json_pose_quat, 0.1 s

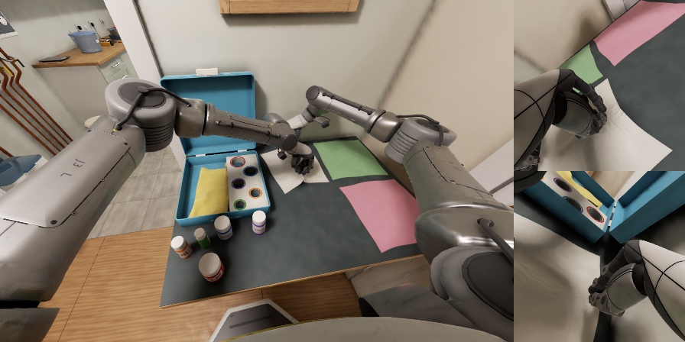R 738 -288 47, 7 3 -100, 11 99 4, 0, tips 16 37 133, 24 49 134, 7 53 134, -11 56 132. L 566 -278 46, 0 -2 -100, 3 100 -2, 0, tips 19 -54 129, 24 -69 133, 6 -47 133, -11 -57 131. Base. Head -12 46. Camera 136 -19 541, 68 -14 -72, -20 -98 0
{"right": {"position": [0.738, -0.288, 0.047], "rotation": [0.036, 0.058, 0.997, 0.019], "gripper": 0.000, "thumb": [0.016, 0.037, 0.133], "index": [0.024, 0.049, 0.134], "middle": [0.007, 0.053, 0.134], "ring": [-0.011, 0.056, 0.132]}, "left": {"position": [0.566, -0.278, 0.046], "rotation": [0.000, -0.016, -1.000, 0.009], "gripper": 0.000, "thumb": [0.019, -0.054, 0.129], "index": [0.024, -0.069, 0.133], "middle": [0.006, -0.047, 0.133], "ring": [-0.011, -0.057, 0.131]}, "base": [0.000, 0.000, 0.000], "head": [-0.202, 0.799]}

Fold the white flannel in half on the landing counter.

{"right": {"position": [0.738, -0.287, 0.045], "gripper": 0.028, "thumb": [0.014, 0.022, 0.134], "index": [0.027, 0.074, 0.138], "middle": [0.007, 0.072, 0.136], "ring": [-0.011, 0.076, 0.133]}, "left": {"position": [0.565, -0.278, 0.046], "thumb": [0.018, -0.060, 0.127], "index": [0.024, -0.066, 0.133], "middle": [0.005, -0.045, 0.131]}}
